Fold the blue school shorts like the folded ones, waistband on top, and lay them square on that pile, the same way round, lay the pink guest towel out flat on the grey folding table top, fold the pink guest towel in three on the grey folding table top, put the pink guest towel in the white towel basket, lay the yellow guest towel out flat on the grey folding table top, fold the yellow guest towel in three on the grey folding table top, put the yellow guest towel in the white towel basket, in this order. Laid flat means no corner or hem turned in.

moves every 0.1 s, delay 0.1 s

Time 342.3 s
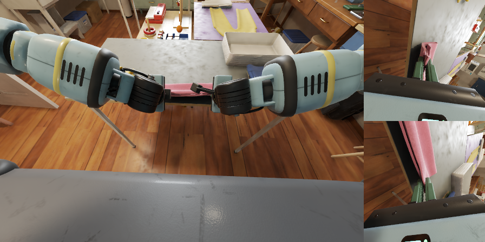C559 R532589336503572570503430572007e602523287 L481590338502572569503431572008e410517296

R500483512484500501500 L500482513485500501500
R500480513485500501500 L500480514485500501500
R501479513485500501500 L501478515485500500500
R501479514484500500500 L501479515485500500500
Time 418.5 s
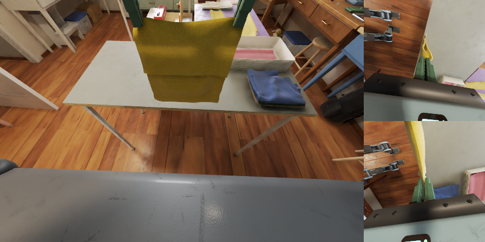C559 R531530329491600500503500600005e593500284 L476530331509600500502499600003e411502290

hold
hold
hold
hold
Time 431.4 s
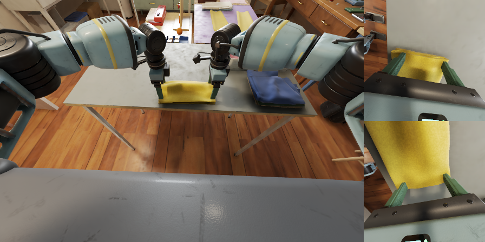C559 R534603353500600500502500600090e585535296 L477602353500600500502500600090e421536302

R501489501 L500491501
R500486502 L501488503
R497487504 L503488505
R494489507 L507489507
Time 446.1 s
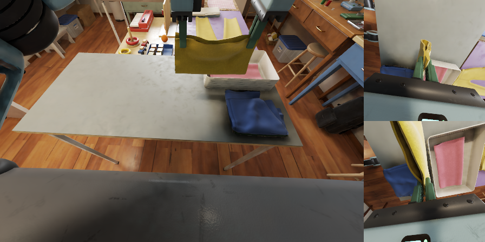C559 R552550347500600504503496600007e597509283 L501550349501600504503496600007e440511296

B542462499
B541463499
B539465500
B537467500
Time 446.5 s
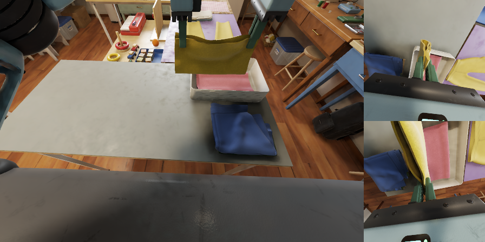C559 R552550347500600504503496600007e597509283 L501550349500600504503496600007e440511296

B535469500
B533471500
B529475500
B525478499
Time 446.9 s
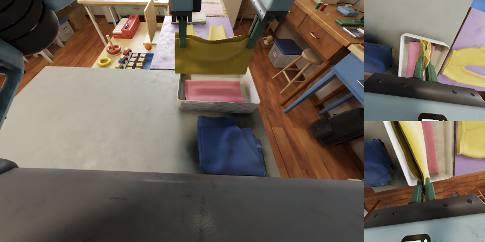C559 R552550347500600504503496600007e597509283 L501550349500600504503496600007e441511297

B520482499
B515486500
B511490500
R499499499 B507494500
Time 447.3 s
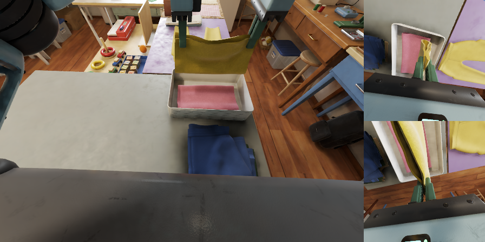C559 R552550347500600504503496600007e598509284 L501550349500600504503496600007e442511298

hold
hold
hold
hold
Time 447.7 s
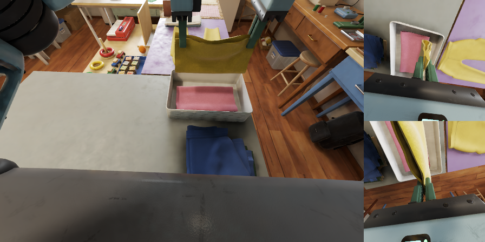C559 R552550347500600504503496600007e599509285 L501550349501600504503496600007e443511299

hold
hold
hold
R500500500500500500500 L500500500500500500500
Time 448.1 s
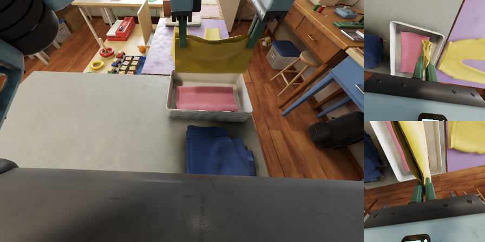C559 R552550347500600504503496600007e599509285 L501550349501600504503496600007e442511299

R500500500 L500500500
hold
hold
hold
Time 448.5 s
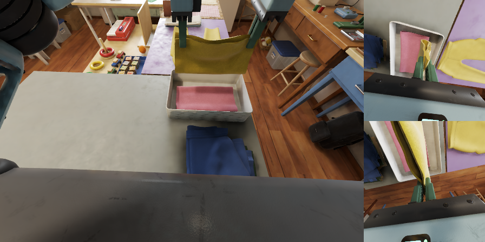C559 R552550347500600505503495600007e599509285 L501550349501600505503495600007e442511299

hold
hold
hold
hold
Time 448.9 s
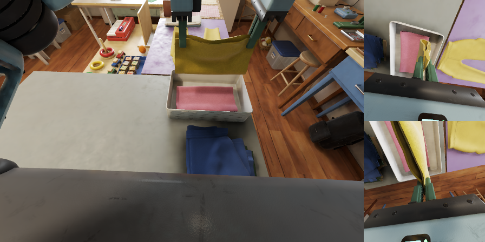C559 R552550347500600505503495600007e599509285 L501550349501600505503495600007e442511299

hold
R501505504 L500505503
R501510508 L500509507
R502513510 L500513509
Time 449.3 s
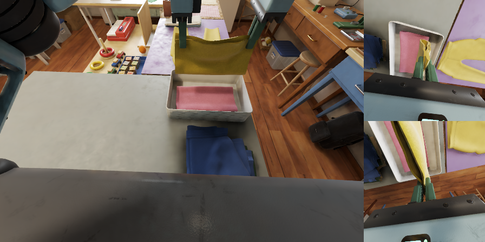C559 R552551349500600505503495600007e599509285 L501551350501600505503495600007e443511299

R502513510500500500500 L500514510500500500500
R502515509 L500515509
R501516508 L500516508
R500518507501499500500 L500519507501499500500
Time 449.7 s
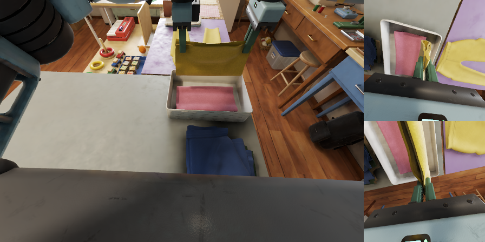C559 R553558353500600505503495600007e597512287 L501558354501600505503495600007e445515300

R501520507 L500520506
R501521505501500500500 L500521505501500500500
R500523504 L500522504
R500524502502500500500 L500524501501500500500e496507502
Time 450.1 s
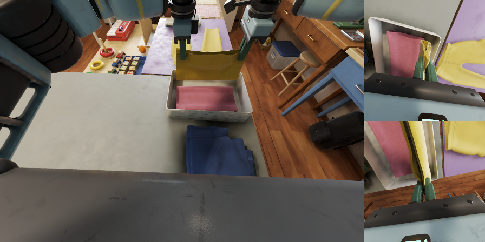C559 R553566355500600507503493600007e597516288 L501566357501600507503493600007e445520301

R500525498503500500500 L500524498503500500500e490506502
R500519494505500500500 L500519494505500500500
R500513490507500500500 L500514490507500500500
R500507485509500500500 L500507484508500500500
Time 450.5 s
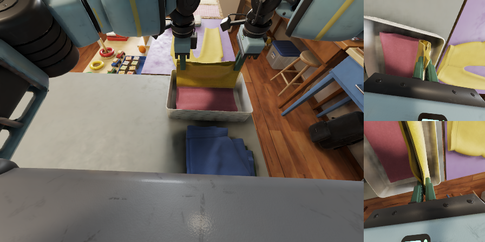C559 R553576354501599513503487599007e601521288 L501576356500599513503487599007e441523302

R500506480509500500500 L499505478509500500500
R499507478510500500500e521495485 L499507477509500499500
R499509479510500500500e519497486 L500509478509500499500
R499511480509500500500 L500512479509500500500
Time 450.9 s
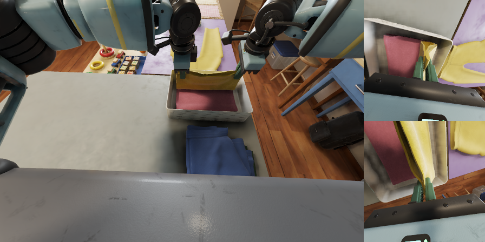C559 R553579346501596527503473596007e610520282 L501579347501596527503473596007e431521301

R500514481509500500500 L500513480509500500500
R500515483509500500500 L499515482508500499500
R499514485508500500500 L499514484507500499500
R499515486507500500500 L499516486506500500500e499501500
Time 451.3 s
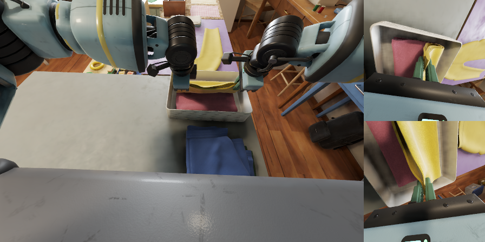C559 R553585338501592539503461592007e617522277 L501585339502592539502461592007e426521301

R500516488506500500500 L500516489506500500500
R500516490506500500500 L500515490506500500500
R499514492505500500500 L500515491505500500500
R499514493504500499500 L500514493504500500500
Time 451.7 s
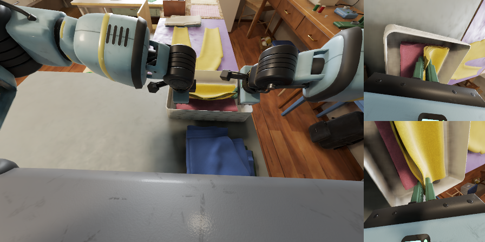C559 R552591333501588547503453588007e620526275 L501591334501588547502453588007e426522301

R500512495503500499500 L500512494503500500500
R500507497503500500500 L500508496
Re501500499
hold
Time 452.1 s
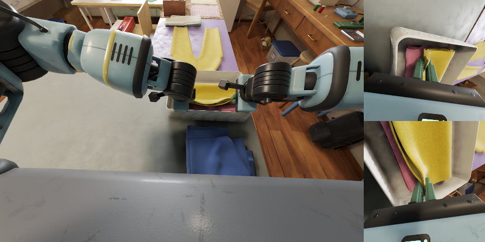C559 R552596331501587550503450587007e621529275 L501596332501587549502451587007e426525301

R500500501500500500500
hold
hold
R500499499500500500525 L500499500500500500525
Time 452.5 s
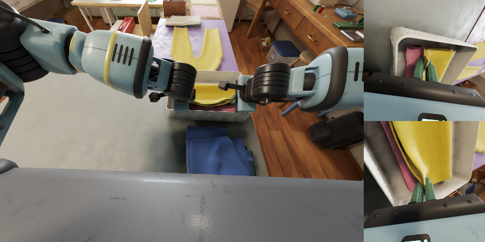C559 R552596331501587549503450587007e621529275 L501596332501587549502451587007e426525302

R500499499499500500500 L499499499499500500500
R500500499499500500500 L499500499499500500500
R500500498498500500500 L500500499499500500500
L500500499
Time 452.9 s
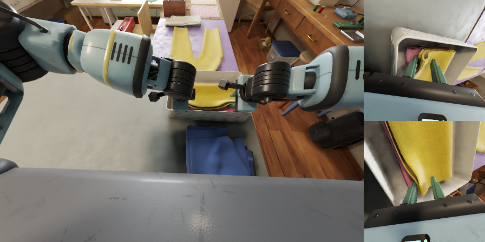C559 R552596331501588548503452588032e621528275 L500596332501588548502452588032e426525302

hold
hold
hold
R500497497 L500496497499500500500
R500492494 L500492494
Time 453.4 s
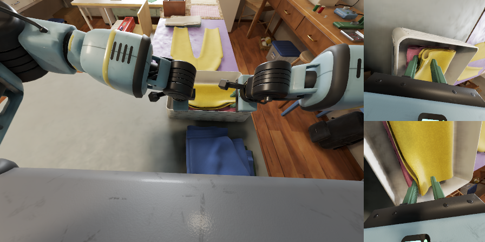C559 R552596330501588547503453588032e621528275 L500596332501588548502452588032e426525302

R500489493499500500500 L500489493498500501500
R500487493498500500500 L500488492
R500486494497500500500 L500486493497500500500
R500486494495500500500 L500485494495500500500
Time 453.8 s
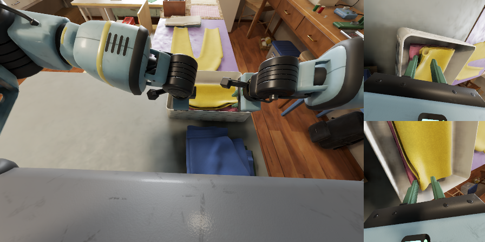C559 R552592328501589546503454589032e622526274 L500592329501589546503454589032e426523301

R500486494494500500500 L500485496494500500500
R500486496494500500500 L500486497494500500500
R500488497494500500500 L500488497494500500500
R500490498495500500500 L500490498495500500500
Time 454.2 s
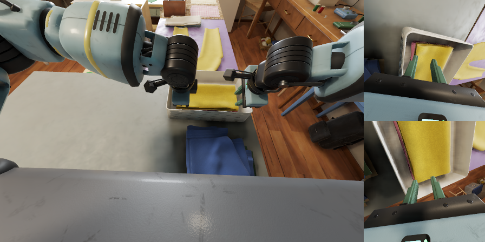C559 R552586325501592539502461592032e622523273 L500585327501592538503462592032e424520300

R500494499497500500500 L500494499
hold
hold
hold
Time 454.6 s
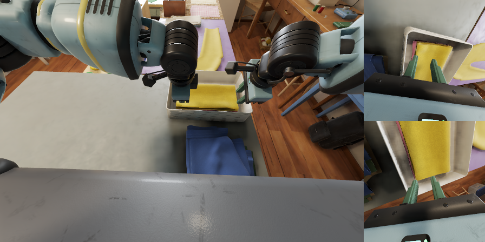C559 R552583325501594534502466594032e621521273 L500583326501594534503466594032e424519300

R501489497497500500540 L497489497496500500540
R503478493493500501540 L494478494493500500540
R505471490491500501540 L491472492491500500540
R508472488490500500540 L488472490490500501540
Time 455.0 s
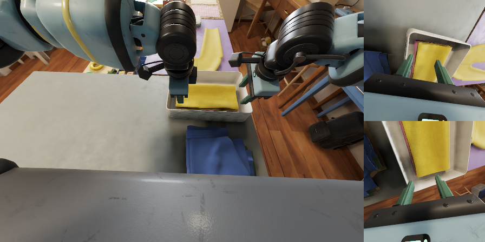C559 R553577323500596528503472596060e622520272 L499577324501596528503472596061e423517299

R511473487490501500540 L484472488491500501540
R513475485491501500538 L480475486492500500528
R515476484492500500500 L476476485492500500500
R518478483492500500500 L473478485492500501500
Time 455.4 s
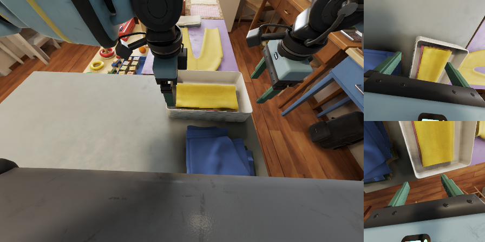C559 R558565317500599515503485599086e623515269 L491565319501599515503485599110e416513297

R520481482492500500500 L471481485492500501500
R521485483493500500500 L471485484493500500500
R520489484494500500500 L472488485494500500500
R517492486494500500500 L475491487494500501500
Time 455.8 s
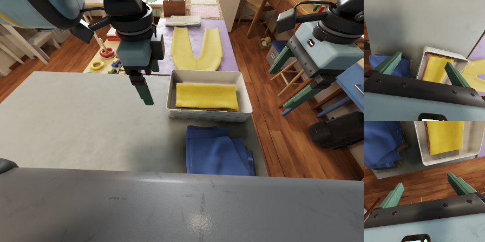C559 R567557309500600504503496600110e628514262 L479557312500600504503496600110e405512292

R511496491 L485496493e488498492
Re501500496
hold
hold
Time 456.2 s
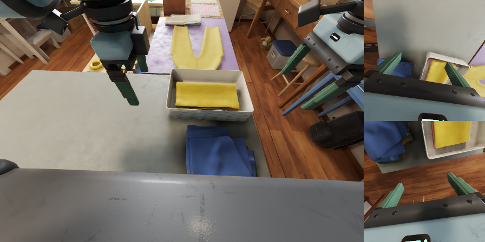C559 R571554305500600500503500600110e631514258 L473554309500600500503500600110e399510289

L500500500
hold
hold
hold
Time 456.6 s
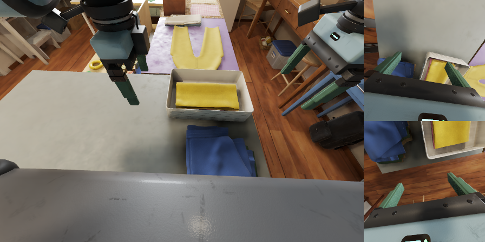C559 R571554306500600500503500600110e630513258 L473554309499600500503500600110e400510289

hold
hold
hold
hold
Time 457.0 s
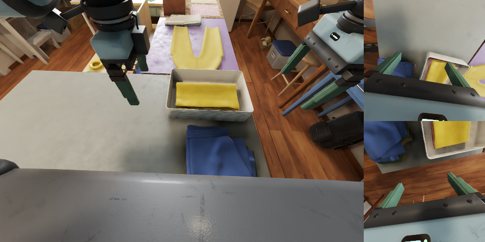C559 R571554306500600500503500600110e630513258 L473554309499600500503500600110e400510289

done
